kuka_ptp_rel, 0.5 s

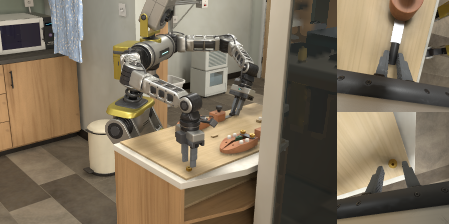R joints 99 67 -113 49 -78 81 -71, 448 -599 46, 0 0 -100, 79 -62 0, 40. L joints 92 23 -106 81 -62 65 -70, 458 22 25, -20 -37 -91, -88 48 0, 17. Torso joints 377. Base. Camera 897 -1921 712, -35 88 -33, 93 37 1

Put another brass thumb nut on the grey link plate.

R: PTP_REL {A1 -3.73, A2 -0.55, A3 0.19, A4 -0.85, A5 1.32, A6 -3.18, A7 -0.50}
L: GRIP(11.8)
